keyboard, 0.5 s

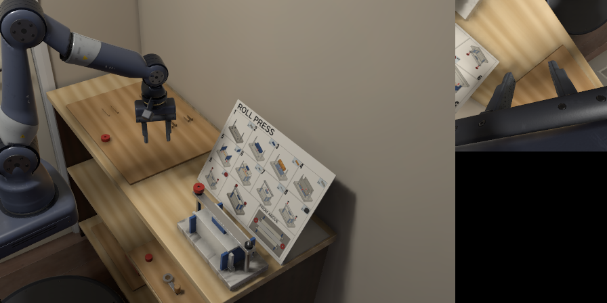R -166 906 1156, 1 100 0, -98 0 -19, 53. Base. Camera 1122, 3 63 77, 100 -4 0

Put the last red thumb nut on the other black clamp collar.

> a72 f39 w76 q19
